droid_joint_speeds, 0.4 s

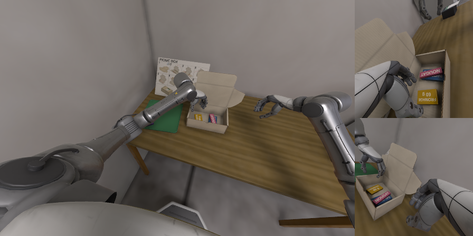R joints 31 46 -13 109 64 -72 15, 675 -262 1003, 4 31 -95, 88 44 18, 26, tips 15 29 134, 25 71 136, 6 72 136, -11 73 131. L joints 45 24 -33 98 45 -79 6, 696 58 930, 1 0 -100, -69 72 -1, 59, tips 12 -13 134, 25 -88 135, 7 -88 135, -12 -89 131. Torso joints 743. Base. Head 17 47. Camera 132 22 1440, 65 20 -74, 29 -96 0

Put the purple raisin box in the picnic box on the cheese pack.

[0.00, 0.00, 0.00, 0.00, 0.00, 0.00, 0.00, 0.75, 0.000, 0.000, 0.000, 0.000, 0.000, 0.000, 0.000, 0.000, 0.000, 0.000, 0.000, 0.000, -0.28, 0.16, 0.15, 0.34, -0.39, -0.19, 0.57, 0.43, 0.000, 0.000, 0.000, 0.000, 0.000, 0.000, 0.000, 0.000, 0.000, 0.000, 0.000, 0.000, 0.000, 0.000, 0.000, 0.000, 0.00, 0.00]
